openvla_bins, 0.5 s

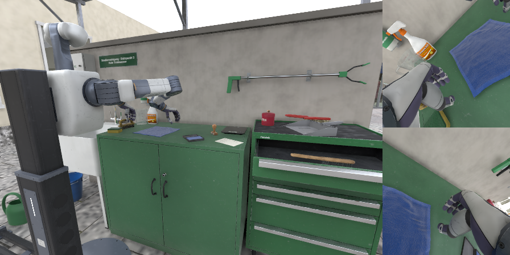R -136 -51 1403, 29 91 30, 70 -41 58, 34, tips 15 22 125, 21 71 126, 4 71 125, -12 72 122, -27 74 109. L -470 -61 1401, 3 97 24, -49 22 -84, 34, tips 15 -22 125, 21 -71 125, 4 -71 125, -12 -72 122, -27 -74 109. Base. Camera 340, -2 -98 -22

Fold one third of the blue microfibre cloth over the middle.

101 139 91 111 74 154 91 128 128 128 128 128 128 128 128 128 128 128 128 128 128 128 147 143 122 128 131 129 90 128 128 128 128 128 128 128 128 128 128 128 128 128 128 128 128 128 128
